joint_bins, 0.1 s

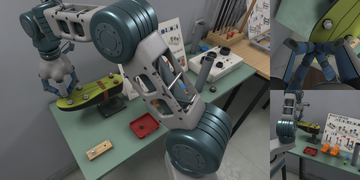R joints 31 -50 38 72 0 69 -148, 648 76 191, 0 0 -100, -98 20 0, 8, tips 0 -13 157, 14 0 157, 0 13 157, -13 0 157. Torso joints 583. Base. Camera 123 151 677, 56 -43 -71, -59 -81 2

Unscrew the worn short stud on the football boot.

125 132 128 128 128 129 153 23 128 126 128 130 128 128 128 130 128 126 128 128 128 128 128 128
